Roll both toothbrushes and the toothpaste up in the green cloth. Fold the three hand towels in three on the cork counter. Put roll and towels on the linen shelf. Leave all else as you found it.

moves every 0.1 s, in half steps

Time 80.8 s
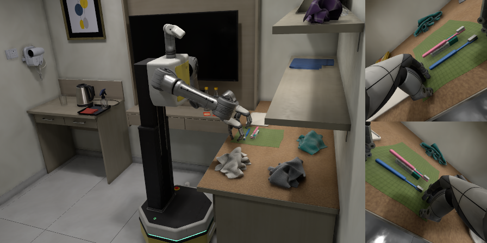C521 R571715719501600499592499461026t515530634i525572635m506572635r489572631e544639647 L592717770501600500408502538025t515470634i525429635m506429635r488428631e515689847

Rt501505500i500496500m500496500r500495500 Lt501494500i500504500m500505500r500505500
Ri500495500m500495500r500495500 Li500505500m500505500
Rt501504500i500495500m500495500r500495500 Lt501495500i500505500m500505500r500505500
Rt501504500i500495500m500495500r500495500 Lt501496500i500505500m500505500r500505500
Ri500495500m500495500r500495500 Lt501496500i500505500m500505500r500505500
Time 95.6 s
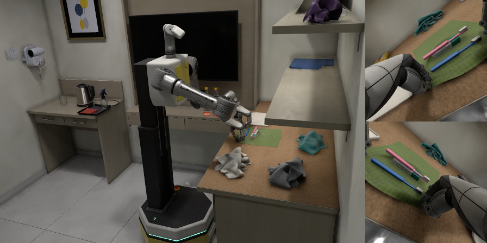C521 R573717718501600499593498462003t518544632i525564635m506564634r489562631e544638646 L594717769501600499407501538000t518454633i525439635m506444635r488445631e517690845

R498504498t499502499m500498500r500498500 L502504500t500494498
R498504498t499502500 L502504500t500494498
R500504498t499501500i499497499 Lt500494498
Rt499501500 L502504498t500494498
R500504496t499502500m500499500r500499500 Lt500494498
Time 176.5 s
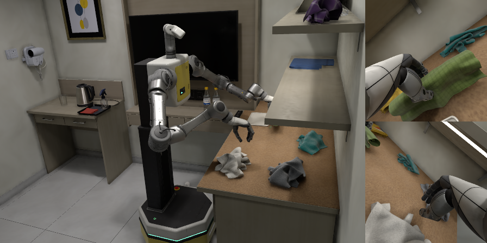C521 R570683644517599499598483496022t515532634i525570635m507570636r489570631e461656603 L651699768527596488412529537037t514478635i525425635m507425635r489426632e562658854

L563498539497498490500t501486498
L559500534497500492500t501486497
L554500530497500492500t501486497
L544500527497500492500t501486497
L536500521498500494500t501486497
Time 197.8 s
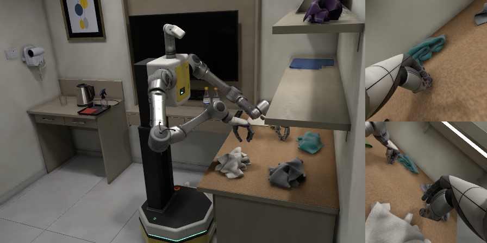C521 R570683644517599500598483496022t515532634i525570635m507570636r489570631e461656603 L640717711506600498408507538000t518453633i526441637m506447634r489445631e578669804

L447508514502500504500t504479491i496516493m500504498
L447508512t502479492i496517493m500504498
L449508512502500506500t501485494i496514494m500503498
L453508510t501489496i496513495m500502499
L459508509t500494497i496510496m500501499
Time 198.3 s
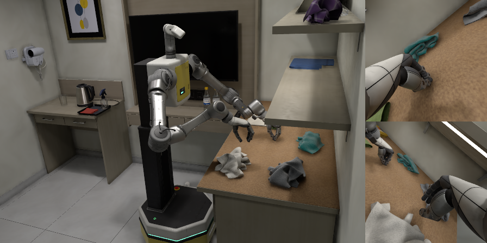C521 R570683644517599500598483496022t515532634i525570635m507570636r489570631e461656603 L628717714505600498408505538000t519448633i526441637m507447634r489445631e574673809

L465508509t500493497i497511496m500501500
L471508508t500496499i498510497m500501500
L477506508t500500499i499507498m500499501
L484506505t499503500i499505498m499498501
hold
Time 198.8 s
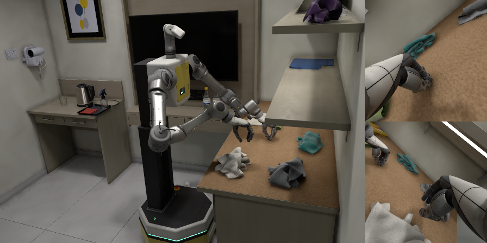C521 R570683644517599500598483496022t515532634i525570635m507570636r489570631e461656603 L622717715504600498408505538000t518451633i526441637m506447635r489445631e572675811

Lt500499500i498506498m500499501
Lt500499500m500499500
Li499507498
Lr500499500
L500498504500498502500t499508501i500499499m500491502r500492501
L502490502500494502500t496522502i500486501m501477504r500481501
L510474501498488502500t496527501i501477500m500475501r500478501
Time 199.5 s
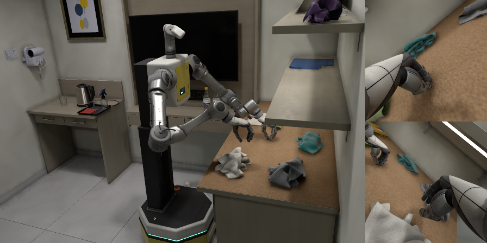C521 R570683644517599500598483496022t515532634i525570635m507570636r489570631e461656603 L622717715504600498407504536007t517460634i526437637m506436637r489436632e572675810

L514460501496484502500t496524500i500480499m500485499r500480499
L520454502496480500500i498487498m500489498r500488499
L522456500496478500500t499506499i498494499
L524466500496476500500t500501500
L524476500496476500500r500499500e510492473
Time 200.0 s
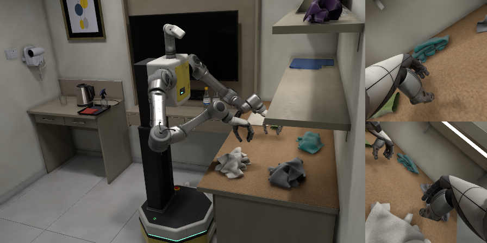C521 R570683644517599500598483496022t515532634i525570635m507570636r489570631e461656603 L627707715503600496402504521051t513483634i525415635m506416635r489415631e574674806

L526486500496476500500
L528494498496476500500
L534500497496474500500
L540500495496472498500
L544498495494470496500
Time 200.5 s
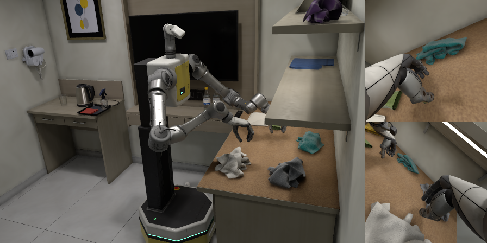C521 R570683644517599500598483495022t515532634i525570635m507570636r489570631e461656603 L636705714504600492400503496051t513483634i525415635m506415635r489415631e575674798

L546500493494470498500
L550500492494470498500
L551500490494468496500
L549500490494468496500e512482447
L549500490494470496500e514478447
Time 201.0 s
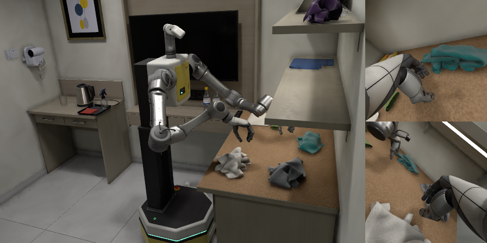C521 R570683644517599500598483495022t515532634i525570635m507570636r489570631e461656603 L649706711508599488405504469051t513483634i525415635m506415635r489415631e577671785

L547500490496472496500e512476447
L545500491496472496500e510474445
L542500493496474494500
L536500493496478496500
L530500496498482496500
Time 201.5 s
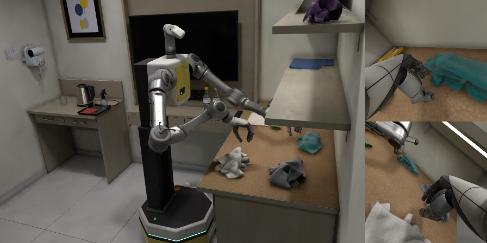C521 R570683644517599500598483495022t515532634i525570635m507570636r489570631e461656603 L661707708513598487415504447051t513483634i525415635m506415635r489415631e579665773

L524500496498486496500
L514502499498490498500
L508502499
L504506502500498500500
L504510502500498498500
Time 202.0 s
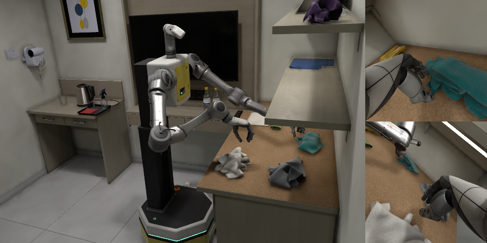C521 R570683644517599500598483496022t515532634i525570635m507570636r489570631e461656603 L665708707515598487419504441051t513483634i525415635m506415635r489415631e579662767

L502514500
L502516500500498500500
L502520502500498500500
L502520502
L500522504500498500500
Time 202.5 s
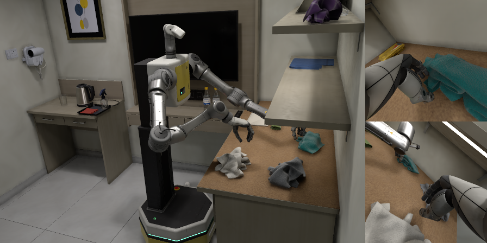C521 R570683644517599500598483495022t515532634i525570635m507570636r489570631e461656603 L666712707515598487420505440051t513483634i525415635m506415635r489415631e578662765

L500520502
L500518502
L498516502
L498510502
L498510502498498500500
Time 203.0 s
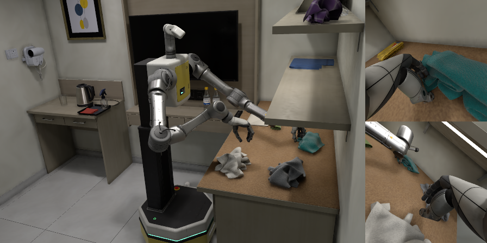C521 R570683644517599500598483496022t515532634i525570635m507570636r489570631e461656603 L667717706516598487421505439051t513483634i525415635m506415635r489415631e578662763

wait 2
Lt500501500
hold
Lt500499500i500502500m500502500r500502500
Lt501496500i500505500m500505500r500505500
L500508502
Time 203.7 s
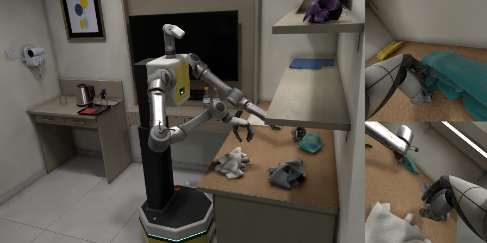C521 R570683644517599500598483496022t515532634i525570635m507570636r489570631e461656603 L667717706515598487421504439050t513483634i525416635m506416635r489416631e578662762

L500508500i500505500m500505500r500505500
L502508500500500500500t501495500i500505500m500505500r500505500
L502508498i500505500m500505500r500505500
L502506498t501495500i500505500m500505500r500505500
L502506498500500500500t501495500i500506500m500505500r500505500
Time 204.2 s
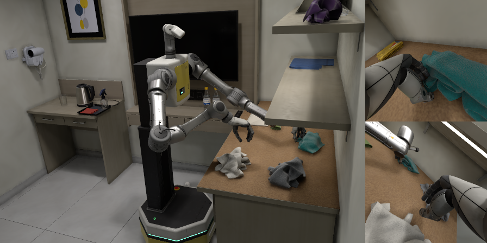C521 R570683644517599500598483496022t515532634i525570635m507570636r489570631e461656603 L667717706515598487421504439043t513481634i525421636m506424635r489425631e578661761

L502506498t501494500i500506500m500505500r500505500
L502506498i500506500m500505500r500505500
L500506498498500502500t501494500i500507500m500505500r500505500
Lt501494500i500507500m500505500r500505500
Lt501494500i500503499m500505500r500505500
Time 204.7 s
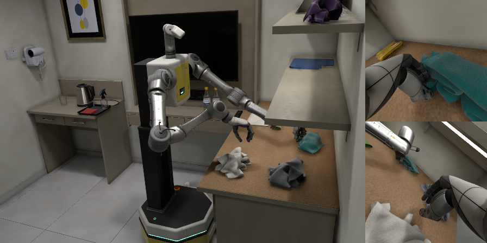C521 R570683644517599500598483496022t515532634i525570635m507570636r489570631e461656603 L668717706514598487421503438032t514476634i525426636m506430635r489433631e578660760

Lt501494500m500505500r500505500
Lt501494500m500506500r500505500
Lt501494500i500501500r500505500
Lt501494500m500507499r500505500
Lt501495500m500507499r500505500
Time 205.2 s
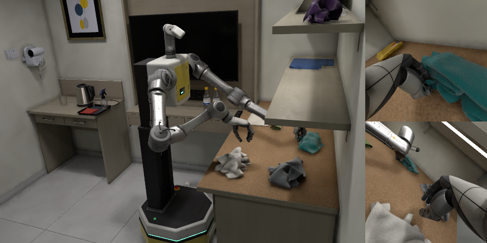C521 R570683644517599500598483496022t515532634i525570635m507570636r489570631e461656603 L668716706515598487421504438020t516467635i525427636m506433636r489441631e578660760

Lt501495500m500507499r500505500
Lt501494500m500507499r500505500
Lt501494500m500507499r500504500
Lt501493500m500507499
Lt501493500m500508499
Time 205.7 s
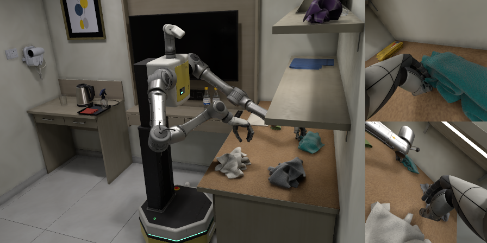C521 R570683644517599500598483496022t515532634i525570635m507570636r489570631e461656603 L668716706515598487421504438014t516461635i525427636m507435637r489448632e578660760

Lt501492499i500501500
Lt501495498m500509498
Lm500507498
Lt502484495i500507498m499507496r500491500
Lt503473490i499513496m499510495
Lt504468486i498516495m499512495
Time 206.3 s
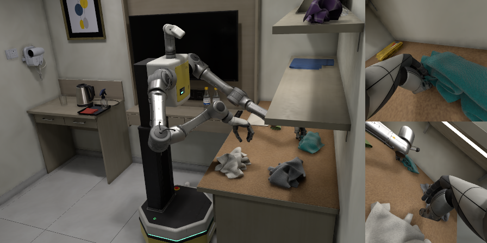C521 R570683644517599500598483495022t515532634i525570635m507570636r489570631e461656603 L668717705515598487421504439005t518454634i525429635m507437636r489442631e578660760

Lt503471487
Lt503472487
Lt503473487
Lt503473487
L492504503498502500500t503473487
L488498503500502502500t503473487
L482490505500504502500t503473487
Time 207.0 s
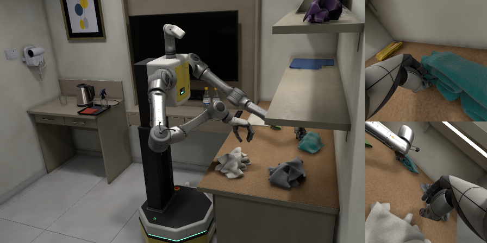C521 R570683644517599500598483495022t515532634i525570635m507570636r489570631e461656603 L667716705514598487421503439003t518452634i524430635m507436636r489440632e578661761

L476482506500506502500t503473487
L475474508502506502500t503476489i499512496m499511495
L476472506502506502500t503474488i499513496m499512495
L482480505502506502500t503476489i499512496m500511495
L488488505t502484493i500508498m500509496
